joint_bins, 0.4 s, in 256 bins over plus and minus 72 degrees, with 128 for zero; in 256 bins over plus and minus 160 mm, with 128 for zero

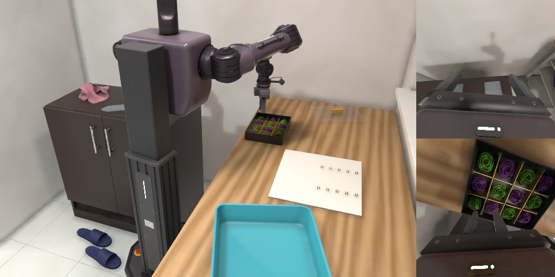R joints 102 25 -125 81 -62 15 24, 552 -171 95, 0 0 -100, -85 -53 0, 33. L joints 11 -1 7 119 40 -79 -50, 571 345 233, 73 18 -66, 8 -98 -18, 110. Torso joints 736. Base. Camera -956 -776 809, 75 46 -48, 51 -86 -2

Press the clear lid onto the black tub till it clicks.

128 129 128 128 128 128 127 76 128 128 128 128 128 128 128 255 128 128 128 128
